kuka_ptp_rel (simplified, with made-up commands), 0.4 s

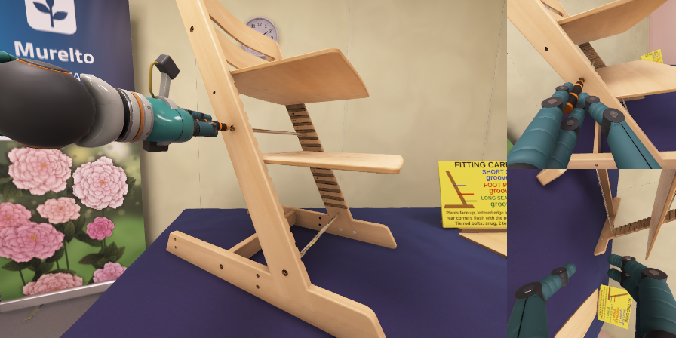R joints 1 91 -13 119 35 -17 51, 484 -388 222, 83 25 -49, 47 15 87, 46, tips 0 -32 145, 12 31 147, -12 32 146. L joints 84 70 -83 123 164 49 2, 585 118 389, 92 -39 -2, -38 -88 -29, 0, tips 0 -12 146, 12 -36 158, -12 -12 156. Torso joints 484. Base. Head 5 7. Camera 199 9 362, 99 9 -13, 9 -100 0

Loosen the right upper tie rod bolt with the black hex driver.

R: PTP_REL {A1 0.60, A2 -0.22, A3 -1.01, A4 -0.31, A5 0.17, A6 0.08, A7 -0.34}
R: GRIP(46.3)
L: PTP_REL {A1 7.24, A2 0.32, A3 -7.96, A4 -0.05, A5 0.37, A6 0.30, A7 12.63}
SET_torso({t1 1.3})
